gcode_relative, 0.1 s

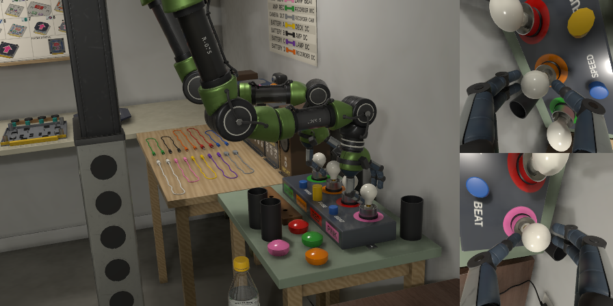R 563 -169 129, 45 15 -88, 84 27 47, 49, tips 0 -33 145, 12 33 147, -12 33 146. L 561 53 129, 40 -24 -88, -75 46 -47, 48, tips 0 33 145, 12 -32 147, -12 -32 146. Base. Camera -149 -1471 713, 24 92 -30, 96 -27 -6

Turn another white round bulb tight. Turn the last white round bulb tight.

T1 G91 G1 X-0.2 Y-0.8 Z0.5 A0.4 B-0.4 C11.6 S49.4
T2 G91 G1 X-0.5 Y-0.5 Z0.7 A0.1 B0.0 C10.2 S48.5
